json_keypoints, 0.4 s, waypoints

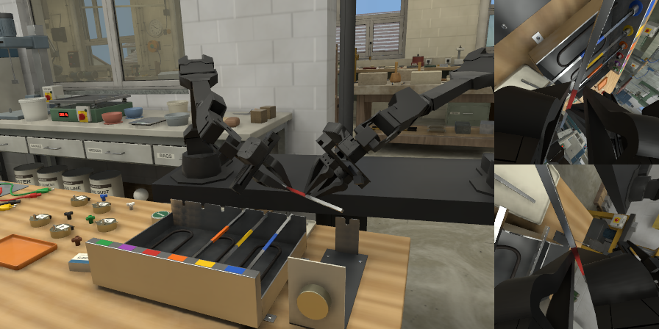R 451 -90 951, -19 74 -65, -54 47 70, 5. L 483 -34 956, 22 -72 -66, 50 -50 71, 17. Camera 1230 69 1239, -91 -29 -28, -29 96 -5
{"right": {"points": [474.4, -178.7, 1028.8, 457.8, -96.4, 942.2, 444.2, -84.4, 959.8]}, "left": {"points": [456.1, 52.2, 1035.2, 491.9, -43.2, 969.1, 473.2, -24.7, 942.7]}}

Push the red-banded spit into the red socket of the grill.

{"right": {"points": [474.4, -178.7, 1028.8, 456.6, -95.3, 943.8, 445.4, -85.5, 958.2]}, "left": {"points": [451.2, 57.5, 1038.9, 488.2, -38.3, 973.1, 466.3, -16.4, 943.0]}}
